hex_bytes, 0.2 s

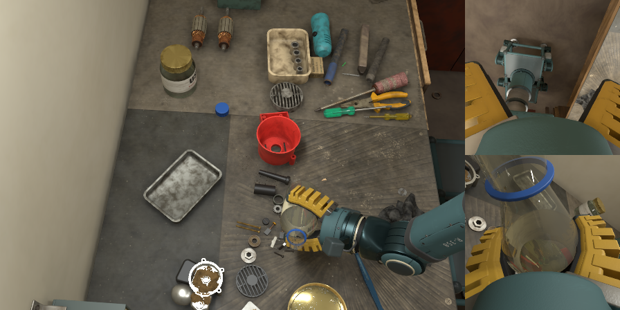R 112 773 307, -86 32 40, 2 -76 65, 58. L 650 612 0, 0 100 0, -100 0 7, 87. Camera 921, 0 87 49, 100 0 0

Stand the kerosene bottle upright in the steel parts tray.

8838F49F48447F69A8694800801800800800800009
